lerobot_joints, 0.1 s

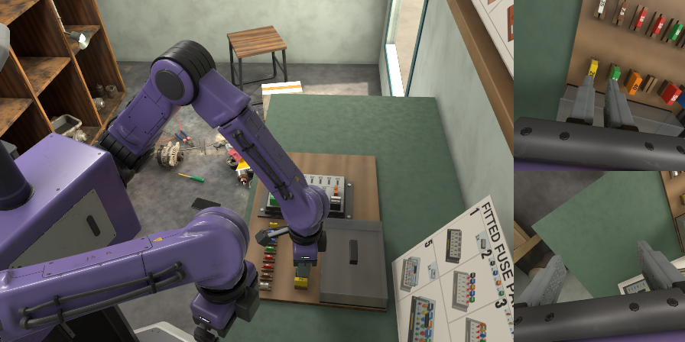R joints 140 6 55 78 115 98 -158, 489 2 293, 0 0 -100, 0 100 0, 94. L joints 145 5 -1 106 7 -46 39, 488 273 81, -2 0 -100, -45 89 0, 18. Torso joints 748. Base. Camera 701 -223 905, -39 61 -69, 88 47 -7
{"right_j1.pos": 140.3, "right_j2.pos": 5.6, "right_j3.pos": 54.9, "right_j4.pos": 78.3, "right_j5.pos": 115.2, "right_j6.pos": 98.0, "right_j7.pos": -158.0, "right_grip.pos": 100, "left_j1.pos": 145.0, "left_j2.pos": 5.0, "left_j3.pos": -1.3, "left_j4.pos": 106.5, "left_j5.pos": 6.8, "left_j6.pos": -45.8, "left_j7.pos": 38.8, "left_grip.pos": 19, "t1.pos": 748.3, "forward.pos": 0.0, "left.pos": 0.0, "turn_left.pos": 0.0}

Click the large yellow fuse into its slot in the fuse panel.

{"right_j1.pos": 140.3, "right_j2.pos": 5.5, "right_j3.pos": 54.9, "right_j4.pos": 78.3, "right_j5.pos": 115.3, "right_j6.pos": 98.0, "right_j7.pos": -158.0, "right_grip.pos": 100, "left_j1.pos": 141.1, "left_j2.pos": 4.4, "left_j3.pos": 0.6, "left_j4.pos": 106.7, "left_j5.pos": 3.3, "left_j6.pos": -40.1, "left_j7.pos": 34.0, "left_grip.pos": 19, "t1.pos": 748.3, "forward.pos": 0.2, "left.pos": 0.0, "turn_left.pos": 0.0}
